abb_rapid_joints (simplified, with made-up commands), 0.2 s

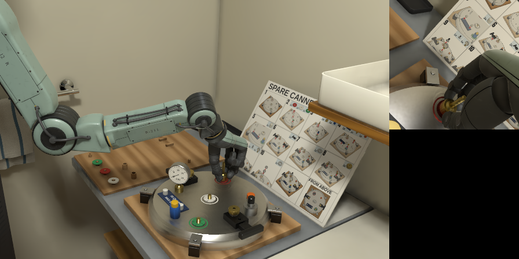R joints 76 18 87 24 -75 -41, 308 -543 80, 0 -1 -100, 81 -59 0, 14, tips 19 39 148, 31 75 150, 7 69 149, -14 52 67. Torso joints 725. Base. Camera -764 -607 696, 90 13 -41, 15 -99 3
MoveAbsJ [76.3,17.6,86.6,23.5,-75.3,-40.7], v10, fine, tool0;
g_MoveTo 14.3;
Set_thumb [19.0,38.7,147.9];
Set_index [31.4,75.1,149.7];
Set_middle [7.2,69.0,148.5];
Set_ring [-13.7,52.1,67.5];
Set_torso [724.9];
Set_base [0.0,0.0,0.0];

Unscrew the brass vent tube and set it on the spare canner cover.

MoveAbsJ [78.3,22.9,78.5,31.9,-82.5,-59.7], v200, fine, tool0;
g_MoveTo 0.0;
Set_thumb [22.2,61.6,139.9];
Set_index [29.1,63.3,145.9];
Set_middle [7.0,62.1,144.8];
Set_ring [-13.7,52.2,67.5];
Set_base [0.1,0.0,0.0];
